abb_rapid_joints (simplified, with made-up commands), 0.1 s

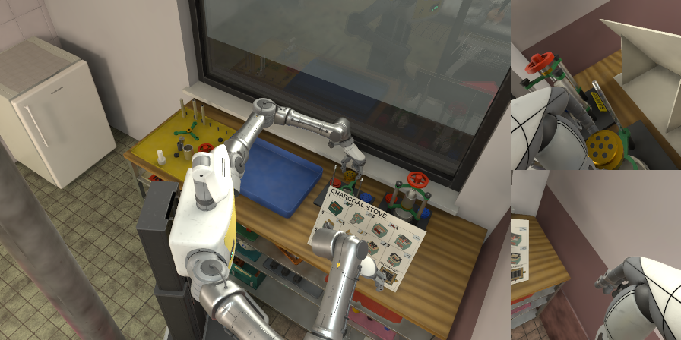R joints 82 66 -41 116 -103 100 -117, 534 -177 1255, 0 0 -100, 100 0 0, 104, tips 9 -10 133, 25 112 135, 6 113 135, -11 113 131. L joints 28 83 -32 97 101 -51 -14, 605 501 979, -7 -12 -99, -88 48 0, 33, tips 13 -16 134, 17 -80 135, 7 -49 68, -11 -46 60. Torso joints 771. Base. Camera 292 -806 2407, -7 67 -74, 100 9 -1
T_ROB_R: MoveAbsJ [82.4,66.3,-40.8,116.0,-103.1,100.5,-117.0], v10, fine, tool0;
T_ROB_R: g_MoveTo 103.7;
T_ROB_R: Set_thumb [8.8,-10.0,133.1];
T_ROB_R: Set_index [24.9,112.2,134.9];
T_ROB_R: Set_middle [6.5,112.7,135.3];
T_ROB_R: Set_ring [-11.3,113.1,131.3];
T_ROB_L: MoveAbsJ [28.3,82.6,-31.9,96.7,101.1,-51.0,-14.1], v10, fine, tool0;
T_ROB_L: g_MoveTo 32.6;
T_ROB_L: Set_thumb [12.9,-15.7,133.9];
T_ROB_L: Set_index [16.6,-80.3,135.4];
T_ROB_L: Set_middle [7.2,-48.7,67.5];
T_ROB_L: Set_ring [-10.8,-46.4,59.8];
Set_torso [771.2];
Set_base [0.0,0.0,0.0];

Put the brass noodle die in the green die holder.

T_ROB_R: MoveAbsJ [82.3,66.3,-40.7,116.0,-103.1,100.4,-117.0], v10, fine, tool0;
T_ROB_R: Set_thumb [8.8,-9.9,133.1];
T_ROB_R: Set_middle [6.5,112.7,135.4];
T_ROB_R: Set_ring [-11.4,113.0,131.4];
T_ROB_L: MoveAbsJ [26.7,79.3,-34.3,94.5,98.8,-47.5,-16.2], v300, fine, tool0;
T_ROB_L: g_MoveTo 17.6;
T_ROB_L: Set_thumb [12.9,-39.6,129.9];
T_ROB_L: Set_index [18.5,-56.9,129.7];
T_ROB_L: Set_middle [7.3,-48.5,67.8];
T_ROB_L: Set_ring [-10.8,-46.5,59.7];
Set_base [0.1,-0.1,0.0];
